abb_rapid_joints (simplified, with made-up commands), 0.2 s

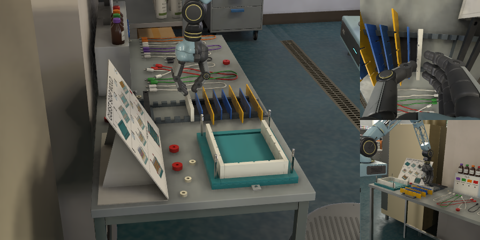R joints -5 43 -2 108 5 25 -12, 710 45 983, 7 2 -100, 98 21 7, 14, tips 0 -20 176, 30 17 178, 0 18 178, -30 17 179. Torso joints 664. Base. Camera 571 1829 1736, 9 -89 -44, -100 -9 -2
MoveAbsJ [-5.2,42.8,-1.9,108.3,4.8,25.0,-12.5], v10, fine, tool0;
g_MoveTo 14.2;
Set_thumb [0.0,-19.7,175.7];
Set_index [30.3,17.4,178.4];
Set_middle [0.0,17.8,177.9];
Set_ring [-30.3,17.3,178.5];
Set_torso [663.9];
Set_base [0.0,0.0,0.0];

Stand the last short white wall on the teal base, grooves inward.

MoveAbsJ [-5.3,43.1,-2.0,108.3,4.7,24.4,-12.5], v30, fine, tool0;
g_MoveTo 14.3;
Set_thumb [0.0,-19.6,175.8];
Set_index [30.3,17.3,178.5];
Set_middle [0.0,17.9,177.8];
Set_ring [-30.3,17.4,178.5];
Set_base [-0.1,0.0,0.0];
